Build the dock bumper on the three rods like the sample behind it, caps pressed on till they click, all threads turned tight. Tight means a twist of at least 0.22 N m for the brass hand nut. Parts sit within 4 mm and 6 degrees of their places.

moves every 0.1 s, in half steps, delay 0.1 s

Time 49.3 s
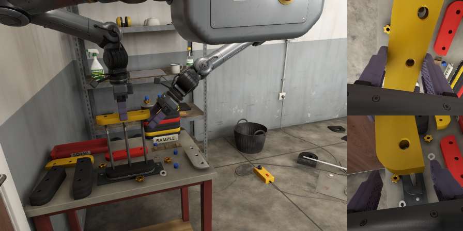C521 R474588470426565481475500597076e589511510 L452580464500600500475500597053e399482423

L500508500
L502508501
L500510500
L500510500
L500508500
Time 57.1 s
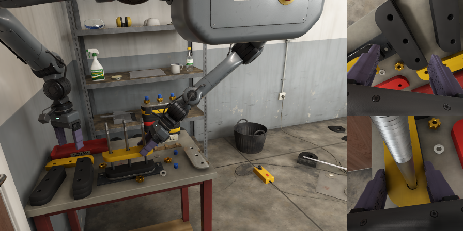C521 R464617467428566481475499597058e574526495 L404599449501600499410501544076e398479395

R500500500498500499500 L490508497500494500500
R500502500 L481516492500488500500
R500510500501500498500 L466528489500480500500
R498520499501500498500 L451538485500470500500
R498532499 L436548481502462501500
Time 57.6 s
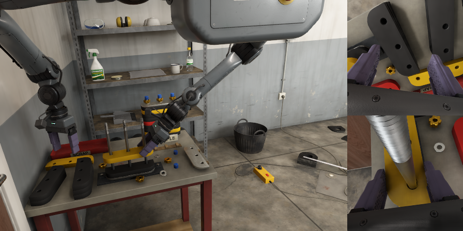C521 R464620467429568481475500597058e572527494 L397606447501600499404501529076e398481397

R500540500500500500500 L427556476502460501500
R500538500 L433552476500462500500
R499530502500500503500 L444542481502468501500
R500518500 L460532489502476501500
R500508500499500502518 L475520493500484500500
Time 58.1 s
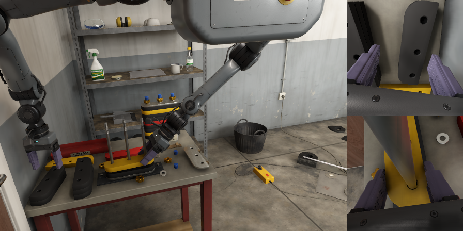C521 R464629467429568481474500597058e570532488 L380618442501600500400501497076e398487403

L487508497
L496502499
hold
hold
hold
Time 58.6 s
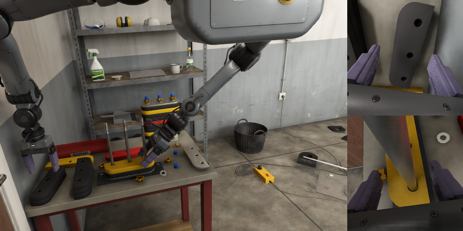C521 R463629467428567481474500597076e570532487 L379620441501600500400501494076e398488403

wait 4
R503502500
hold
R500502500
hold
hold
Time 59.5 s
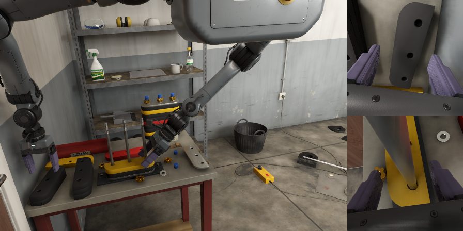C521 R464629467428567481474500597076e570532487 L379620441501600500400501494076e398488403

L497514508
L495530516
L494548524e509534547
L492558527500502503500
L494554524
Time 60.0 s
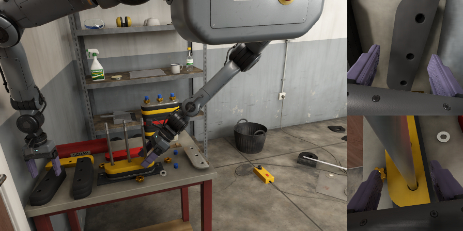C521 R464629467428567481474500597076e570532487 L377629446500600500400500495076e400496413

L498546509
L498532503
L499520502500500500460
L500508500500500500460
L500502497500500500460
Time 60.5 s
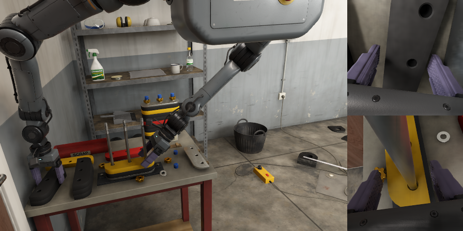C521 R464629467428567481474500597076e570532487 L377637447500600500400500495076e403503418

hold
L500500500500500500460
L502500501500500500490
L502498501500500500490
R504494501 L502492501500500500490
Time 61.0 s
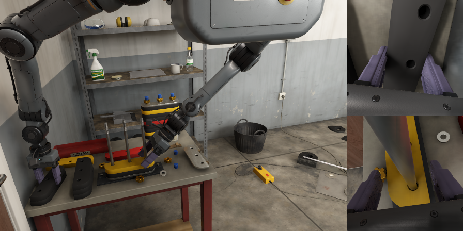C521 R464629467428567481474500597076e570532487 L377637447500600500400500495053e403503417

R507484501 L502480501500502500490
R511470506 L508462503500508500500
R514454505499500502500 L519440508500514500500
R519436508 L535420510500524500500
R521420506500500503500 L550406511500534500500
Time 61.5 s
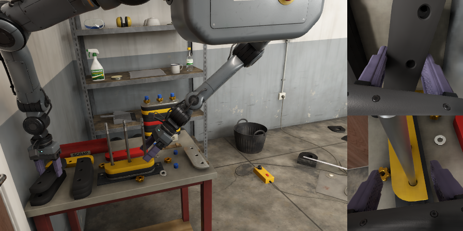C521 R467619468428567481475500597076e577527496 L382624448500600500400500506053e399492410

R521406506 L562398515500542500500
R521398506499500502500 L569394516498546499500
R518404506499500502500 L572392518498548499500
R515420504 L572392518498548499500
R512442501499500502500 L573396516498548499500
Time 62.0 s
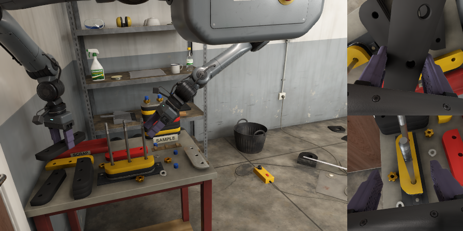C521 R473593470427566481475500597076e587514508 L401595453499600500412499548053e398478395

R506462502 L575402518501548498500
R503482500 L585420521501548498500
L594442522498548499500
L608470528498548499500
L616490530500546500500e493514581
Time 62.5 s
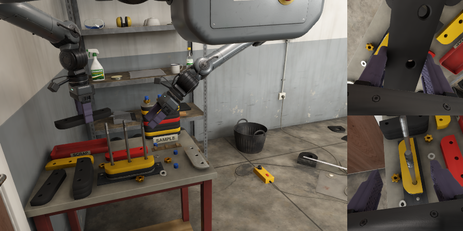C521 R474588470426565481475500597076e589511510 L425576458500600500443499582053e398477397

L616506527500544500500
L602512526500540500500
L581516517498530499500
L556516513498520499500
L531512506498512499500
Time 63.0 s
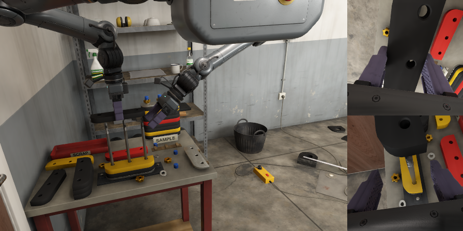C521 R474588470426565481475500597076e589511510 L451579464500600500473500596053e399483421

L512508504
L502504501
hold
hold
hold
L500502500
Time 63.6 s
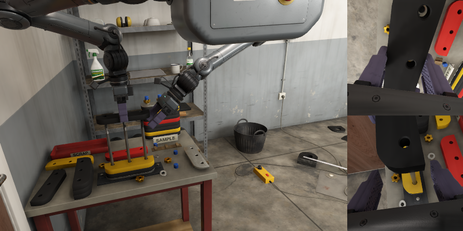C521 R474588470426565481475500597076e589511510 L452581464500600500475500597053e399484423

L498504499
L498506499
L500508500
L500510500
L499510502
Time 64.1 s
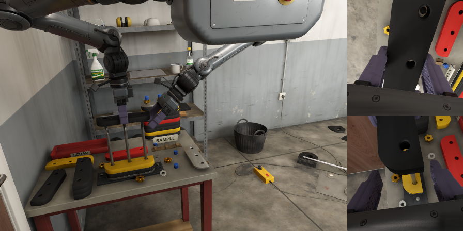C521 R474588470426565481475500597076e589511510 L452583464500600500475500597053e399484423

L498512499
R500500500 L500510500
L501506498500500500500
hold
hold
